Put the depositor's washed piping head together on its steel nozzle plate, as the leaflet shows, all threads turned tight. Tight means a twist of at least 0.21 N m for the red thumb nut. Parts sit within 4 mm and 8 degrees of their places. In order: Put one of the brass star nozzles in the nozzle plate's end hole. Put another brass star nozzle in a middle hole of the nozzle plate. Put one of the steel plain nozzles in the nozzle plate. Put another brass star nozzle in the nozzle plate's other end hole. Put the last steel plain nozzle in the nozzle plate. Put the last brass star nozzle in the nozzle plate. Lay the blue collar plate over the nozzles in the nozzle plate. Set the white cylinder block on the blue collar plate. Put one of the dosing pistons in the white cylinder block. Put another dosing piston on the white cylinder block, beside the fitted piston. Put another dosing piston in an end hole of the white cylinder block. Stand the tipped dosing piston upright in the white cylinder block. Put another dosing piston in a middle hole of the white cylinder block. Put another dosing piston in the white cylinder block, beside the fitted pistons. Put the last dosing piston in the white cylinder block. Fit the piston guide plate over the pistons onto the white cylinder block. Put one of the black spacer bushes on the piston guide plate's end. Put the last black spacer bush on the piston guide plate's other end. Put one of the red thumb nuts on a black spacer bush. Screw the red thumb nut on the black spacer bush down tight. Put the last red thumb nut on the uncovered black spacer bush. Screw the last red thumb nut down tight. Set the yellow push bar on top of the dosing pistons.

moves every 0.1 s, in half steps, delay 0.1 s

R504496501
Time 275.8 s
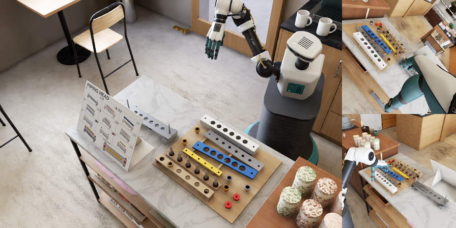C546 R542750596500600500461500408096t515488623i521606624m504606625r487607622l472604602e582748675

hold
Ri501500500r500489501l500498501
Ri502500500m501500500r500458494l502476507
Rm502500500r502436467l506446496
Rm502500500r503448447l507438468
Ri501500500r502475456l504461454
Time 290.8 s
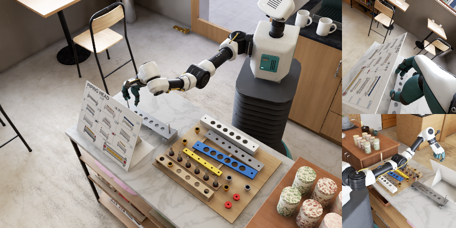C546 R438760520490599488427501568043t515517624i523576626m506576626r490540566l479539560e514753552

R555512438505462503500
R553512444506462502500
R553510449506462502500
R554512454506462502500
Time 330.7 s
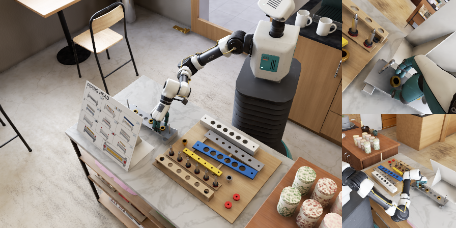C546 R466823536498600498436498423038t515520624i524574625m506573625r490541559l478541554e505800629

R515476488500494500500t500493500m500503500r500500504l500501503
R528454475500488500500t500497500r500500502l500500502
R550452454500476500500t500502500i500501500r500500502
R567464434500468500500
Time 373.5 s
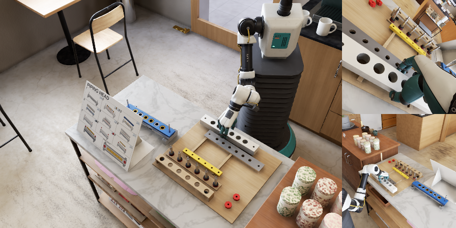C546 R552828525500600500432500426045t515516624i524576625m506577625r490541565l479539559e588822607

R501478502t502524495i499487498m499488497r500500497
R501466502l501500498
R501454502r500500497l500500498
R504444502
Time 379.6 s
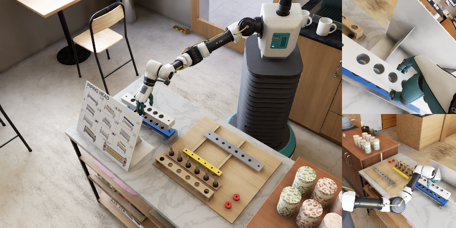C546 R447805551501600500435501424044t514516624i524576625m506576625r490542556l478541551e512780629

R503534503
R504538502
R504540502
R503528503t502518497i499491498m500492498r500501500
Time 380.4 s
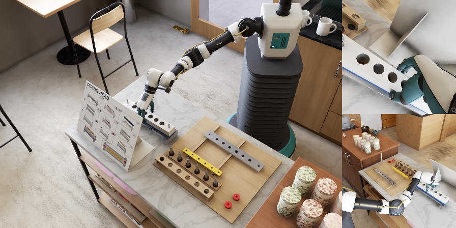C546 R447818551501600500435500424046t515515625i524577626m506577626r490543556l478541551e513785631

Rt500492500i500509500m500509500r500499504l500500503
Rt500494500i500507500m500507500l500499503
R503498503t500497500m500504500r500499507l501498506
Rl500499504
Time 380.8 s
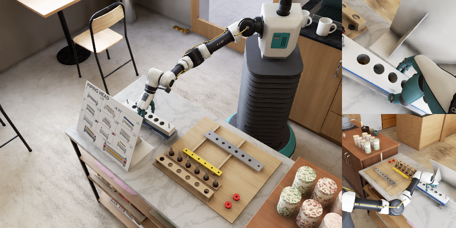C546 R447817551501600500435500424062t515508625i524585626m506585625r490541559l478541553e514785631

R503498503t500501500r500500504l500500503
Rl500500502
Rr500500502
hold
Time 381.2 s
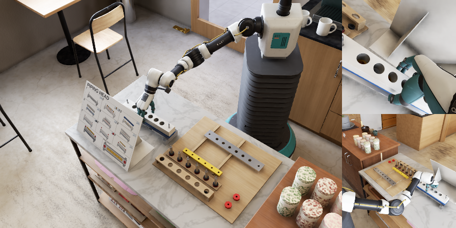C546 R447818551501600500435501424062t515508625i524586626m506586625r490541565l478539558e514785631

Rl501500501
hold
R506480500
R510454499l500500501
R530440486t500511500i500489500m500488500
R560448468501502502500
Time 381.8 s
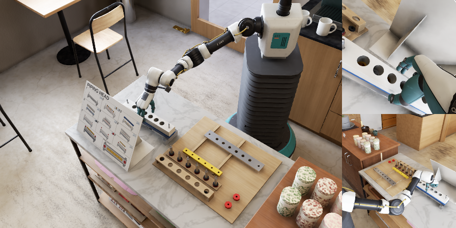C546 R448814551501600500435501424062t515508625i524586626m506586625r490541566l479539559e513784630

R582464452t500511500i500489500m500488500
R590474445t500510500i500494500
R590478445t500503500i500494500m500495500
R591480444t500503500i500495500m500496500
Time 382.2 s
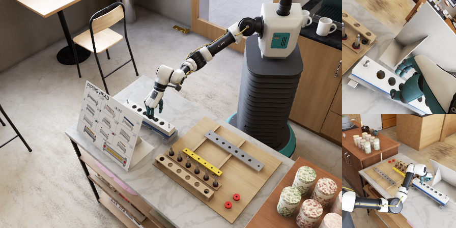C546 R462806542500600500435500424037t515520625i524573626m506572626r490541566l479539560e517788624

R591482444t500502499i500497499m500498499
R591484444500502500500t501510498i499495499m500495499r500500499l500500498
R591490444t501503499i500498499m500498499r499500500l500500499
R591496444t501508498i499495499m500495499r500500498l500500498
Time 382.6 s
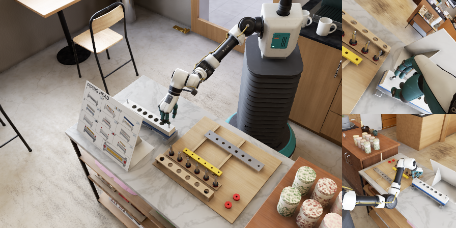C546 R481803530500600500434500425027t515525624i524568625m506568625r490541566l479539559e528795611

R591500444t500497501i500502501m500502501r500500501l500500501
R593502443
R591502444
R591504444498502501500m500501500
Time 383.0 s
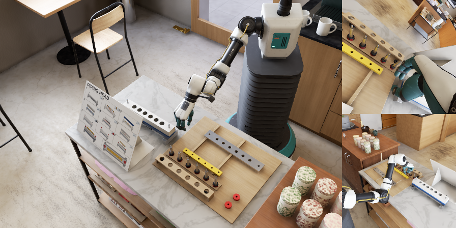C546 R500804517500600500434500425024t515528624i523567625m506567625r490540566l478539559e544799597

R593506446
R591506444
R590506445
R591506444501500502500
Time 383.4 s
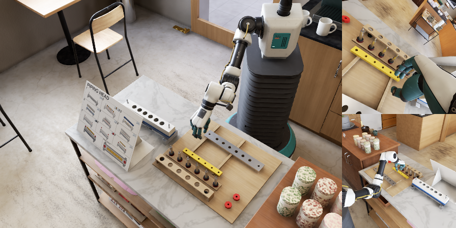C546 R519806505500600500433500426027t515526624i523568626m506568625r490540566l478539560e561799587

R581506450
R567504459
R543502477
R519500492
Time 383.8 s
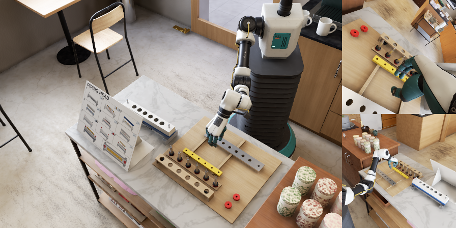C546 R535808494499600501433500426027t515526624i523568626m506568625r490540566l478539560e574795580

hold
R501496502
hold
hold
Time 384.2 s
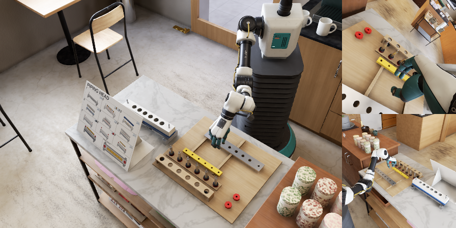C546 R537808493499600500433500426027t515526624i523568626m506568625r490540566l478539560e576795580

hold
R501494502
hold
hold
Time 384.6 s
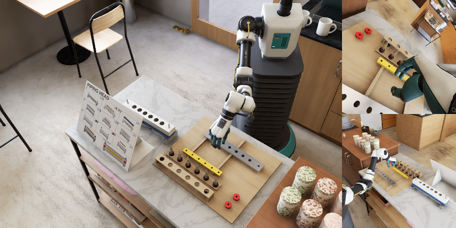C546 R538808493499600500433500426027t515526624i523568626m506568625r490540566l478539560e576795580

hold
R501496502 B502501498
B508503493
B516506486
B524509478
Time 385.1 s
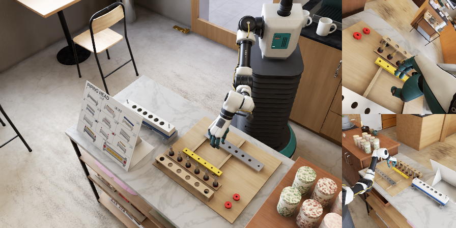C546 R536807493499600500432500427027t515526624i523568626m506568625r490540566l478539560e576794579

B532512471
B538514466
B541516462
B544516459
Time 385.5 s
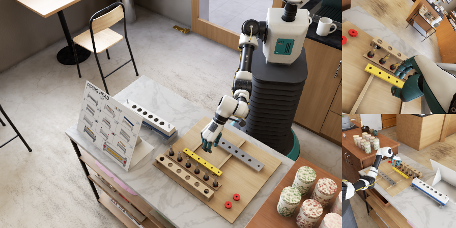C546 R526808486499600500426500433027t515526624i523568626m506568625r490540566l478539560e573794570

B545516458
B544516460
B542516462
B537514466
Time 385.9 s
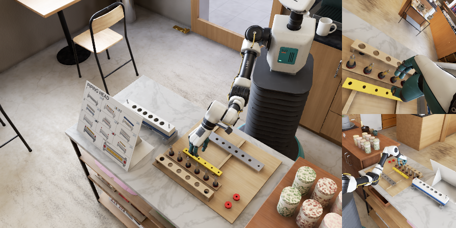C546 R510808481500600500418500442027t515526624i523568626m506568625r490540566l478539560e568794559

B530511472
B524509478
B515506486
B507502494
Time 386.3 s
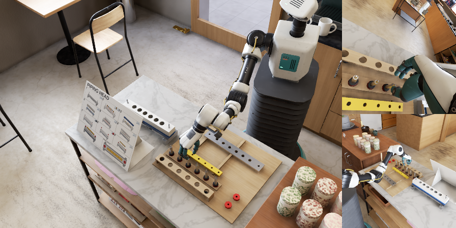C546 R500808479500600500414500449027t515526624i523568626m506568625r490540566l478539560e563795551

hold
hold
hold
hold
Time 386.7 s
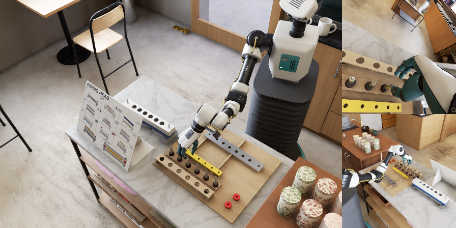C546 R499808479500600500414500449027t515526624i523568626m506568625r490540566l478539560e562795550

R497514508500502500500
R491526518
R492520516498502499500
hold
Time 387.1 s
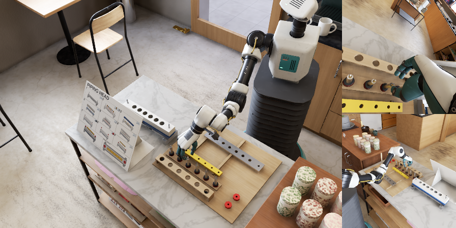C546 R498812481500600500413500450027t515526624i523568626m506568625r490540566l478539560e562797551

hold
R504496500
R503498502
R502512504
